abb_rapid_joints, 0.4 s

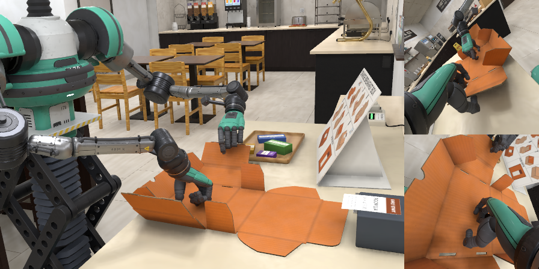R joints 54 34 -74 86 75 -53 -29, 461 -46 0, -3 -10 -99, 28 95 -10, 26, tips 16 18 106, 17 75 106, 6 44 75, -10 40 66, -21 39 60. L joints 21 43 -19 89 95 -73 -71, 457 206 65, 7 -26 -96, -19 94 -27, 27, tips 15 -18 107, 16 -76 108, 6 -44 75, -10 -40 66, -22 -40 60. Torso joints 354. Base. Camera 943 -921 495, -43 86 -28, 90 43 -5
T_ROB_R: MoveAbsJ [54.2,34.1,-74.4,86.2,75.0,-53.4,-29.4], vmax, fine, tool0;
T_ROB_R: g_MoveTo 26.4;
T_ROB_R: Set_thumb [16.0,17.8,106.3];
T_ROB_R: Set_index [16.6,74.6,105.8];
T_ROB_R: Set_middle [6.0,43.7,74.7];
T_ROB_R: Set_ring [-9.9,40.0,65.7];
T_ROB_R: Set_little [-20.8,38.8,59.8];
T_ROB_L: MoveAbsJ [20.9,43.1,-19.5,88.6,94.9,-73.1,-71.5], vmax, fine, tool0;
T_ROB_L: g_MoveTo 26.8;
T_ROB_L: Set_thumb [15.5,-17.8,107.0];
T_ROB_L: Set_index [16.2,-75.7,107.7];
T_ROB_L: Set_middle [6.1,-43.6,74.5];
T_ROB_L: Set_ring [-9.8,-40.0,66.0];
T_ROB_L: Set_little [-21.6,-39.5,59.6];
Set_torso [354.3];
Set_base [0.0,0.0,0.0];

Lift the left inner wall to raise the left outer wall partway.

T_ROB_R: MoveAbsJ [54.2,32.6,-75.6,83.8,74.1,-54.1,-29.2], vmax, fine, tool0;
T_ROB_R: g_MoveTo 34.4;
T_ROB_R: Set_thumb [15.9,17.6,106.2];
T_ROB_R: Set_index [13.6,90.4,111.8];
T_ROB_R: Set_middle [6.0,43.7,74.8];
T_ROB_R: Set_ring [-10.1,39.4,65.9];
T_ROB_R: Set_little [-20.5,38.8,59.8];
T_ROB_L: MoveAbsJ [26.1,40.4,-23.1,96.3,90.1,-72.6,-58.5], vmax, fine, tool0;
T_ROB_L: g_MoveTo 26.5;
T_ROB_L: Set_thumb [16.2,-18.4,106.4];
T_ROB_L: Set_index [16.1,-76.2,107.6];
T_ROB_L: Set_middle [6.2,-43.6,74.6];
T_ROB_L: Set_ring [-9.9,-39.5,66.1];
T_ROB_L: Set_little [-21.4,-39.5,59.6];
Set_base [0.0,-0.1,0.0];
